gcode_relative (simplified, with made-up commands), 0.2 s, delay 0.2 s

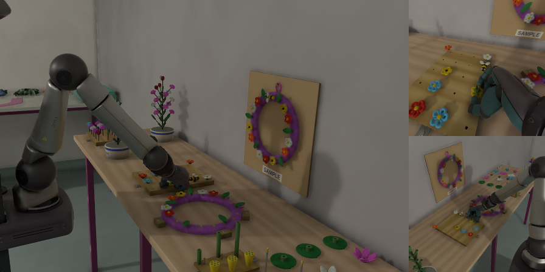R 496 -61 15, 4 57 -82, 100 -7 0, 16, tips 18 25 106, 18 67 108, 6 44 67, -10 40 59, -21 39 54. Base. Camera -92 -1206 557, 51 82 -26, 85 -52 3

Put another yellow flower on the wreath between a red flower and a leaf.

G91 G1 X0.1 Y0.1 Z8.2 A0.0 B0.0 C0.0 S1.2
M100 (little) -0.3 1.0 -0.9
